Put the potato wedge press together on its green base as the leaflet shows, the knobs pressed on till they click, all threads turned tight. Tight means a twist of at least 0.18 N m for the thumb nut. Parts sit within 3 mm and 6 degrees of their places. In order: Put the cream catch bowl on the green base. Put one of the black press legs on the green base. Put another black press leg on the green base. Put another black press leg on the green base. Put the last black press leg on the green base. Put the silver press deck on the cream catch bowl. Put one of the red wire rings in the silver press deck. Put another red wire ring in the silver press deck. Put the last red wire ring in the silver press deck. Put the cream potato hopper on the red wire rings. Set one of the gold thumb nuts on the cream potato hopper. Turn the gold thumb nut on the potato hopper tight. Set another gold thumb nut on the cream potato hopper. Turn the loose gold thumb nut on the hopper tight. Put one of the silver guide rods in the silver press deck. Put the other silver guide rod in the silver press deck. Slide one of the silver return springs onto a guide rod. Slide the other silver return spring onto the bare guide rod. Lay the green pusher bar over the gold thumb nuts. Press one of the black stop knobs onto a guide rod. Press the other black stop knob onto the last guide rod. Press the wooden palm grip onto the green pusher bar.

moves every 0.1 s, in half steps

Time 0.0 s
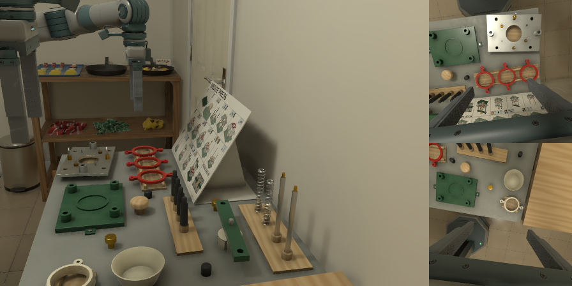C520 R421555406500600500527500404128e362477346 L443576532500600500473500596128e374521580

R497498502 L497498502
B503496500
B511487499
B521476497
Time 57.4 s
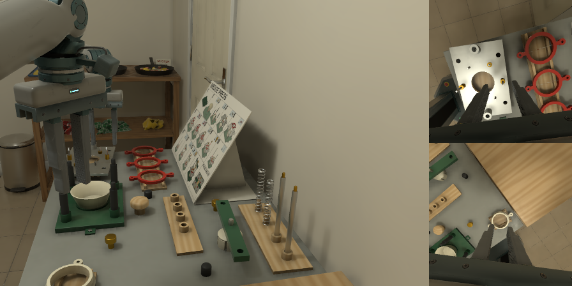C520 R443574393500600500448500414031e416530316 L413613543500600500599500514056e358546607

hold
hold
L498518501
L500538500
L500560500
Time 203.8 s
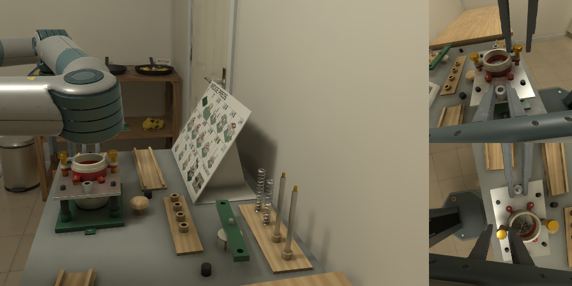C520 R407595474497600505600504493037e450541398 L417606496520556419403500477024e348547611

hold
hold
L497504499
hold
hold
R499498498
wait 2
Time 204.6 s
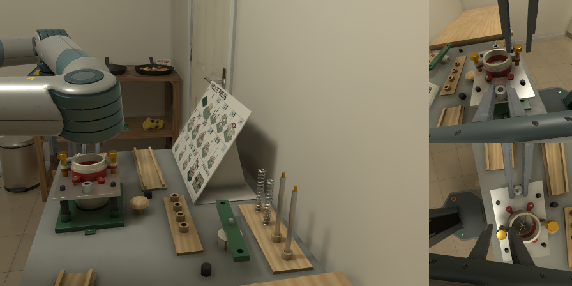C520 R407595474497600505600504493037e450541398 L417606496519556419403500477024e348547611

R500500493499500498500
R502502489495500496500 L499504498
R503504483492500496500
R503502486492500496500 L498504497
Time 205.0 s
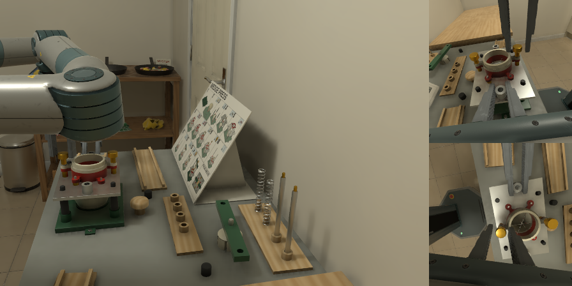C520 R408595472499600502600502493037e450540398 L417606496519556419403500477024e348547611

R502502489495500496500
hold
hold
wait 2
R499498498500500500491
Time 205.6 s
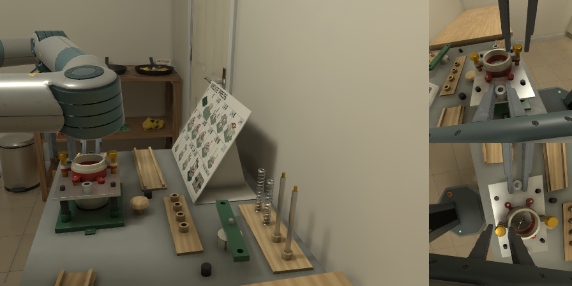C520 R408596472500600500600500493037e450540399 L417606496519556419403500477024e349547611

R499500498500500500486
hold
R499500498500508500494
R499500498500544500500
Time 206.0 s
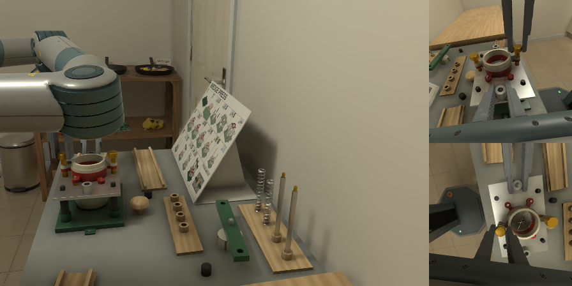C520 R408596472500600500600500492025e450540399 L417606496519556419403500477024e349547611

R499500498500586500500
R499500498500614500500e499484498
R499500498500622500500
R499500498500624500500
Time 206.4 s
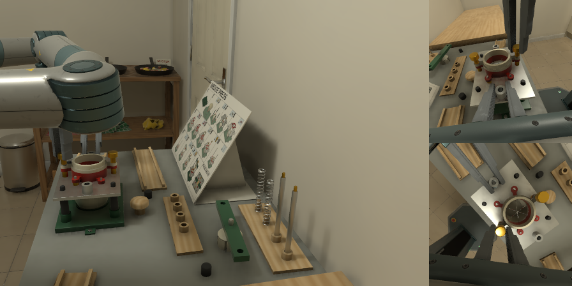C520 R408596472500600500577500436024e450537398 L417606496519556419403500477024e349547611

R499500498500626500500e499480496
R499500498500626500500
R499500498500626500500
R499500498500626500500
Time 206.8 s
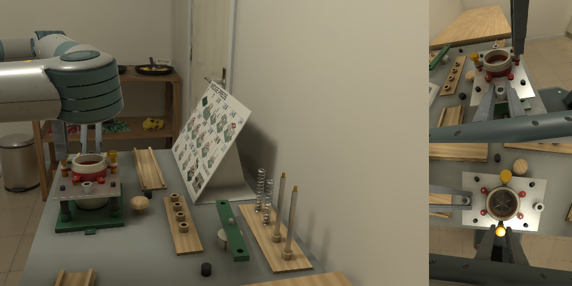C520 R408596472500600500519500402024e449533398 L417606496519556419403500477024e349547611

R499500498500626500500
R498500497500626500500e500480493
R498500497500626500500
R498500497500626500500
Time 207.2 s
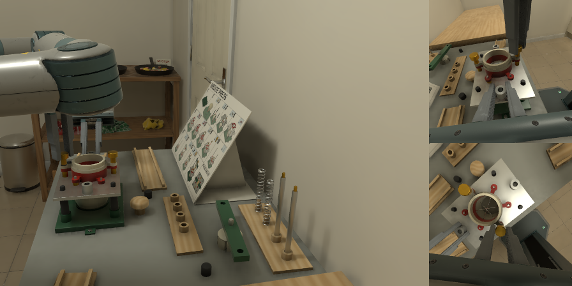C520 R408596472500600500436500423024e449530398 L417606496519556419403500477024e349547611

R498500497500626500500
R498500497501626502500e497480495
R498500497501626502500
R498500497500626500500
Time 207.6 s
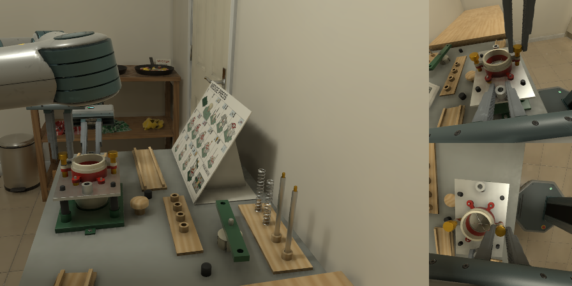C520 R408596472500600500400500491024e448526397 L417606496519556419403500477024e349547611

R498500497500626500500
R498500497500626500500
R498500497501626502500e495476496
R498500497501626502500
